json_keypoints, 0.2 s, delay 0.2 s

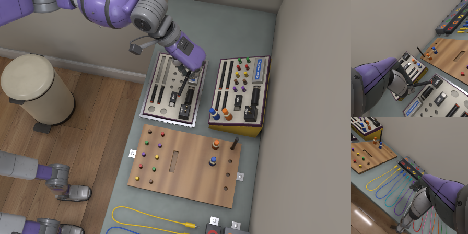R 362 -192 129, -10 0 -99, 99 0 -10, 96, tips 15 -12 123, 21 106 124, 4 106 125, -13 107 122. L 566 324 134, 4 7 -100, -91 40 -1, 0, tips 15 -36 124, 16 -55 125, 6 -44 63, -10 -42 56. Base. Camera 572 -119 914, -4 37 -93, 100 7 -2
{"right": {"points": [373.9, -191.9, 248.8, 304.0, -192.1, 135.4, 419.4, -192.0, 123.6], "thumb": [14.9, -12.0, 123.1], "index": [21.1, 105.6, 124.2], "middle": [3.9, 106.3, 125.3], "ring": [-12.6, 106.7, 121.6]}, "left": {"points": [561.3, 316.2, 253.8, 556.5, 328.3, 134.1, 574.8, 320.2, 134.2], "thumb": [14.8, -35.6, 124.0], "index": [16.5, -54.6, 125.4], "middle": [6.5, -44.5, 63.2], "ring": [-9.8, -42.3, 56.1]}, "base": [0.0, 0.0, 0.000]}

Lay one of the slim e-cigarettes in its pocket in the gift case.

{"right": {"points": [373.6, -191.7, 249.1, 303.7, -192.1, 135.6, 419.1, -192.0, 123.8]}, "left": {"points": [529.4, 416.4, 220.4, 513.3, 394.3, 103.1, 532.8, 388.8, 103.2], "thumb": [16.0, -46.3, 120.6], "index": [18.0, -44.3, 121.3], "middle": [6.5, -45.5, 62.2], "ring": [-9.8, -43.3, 56.1]}}
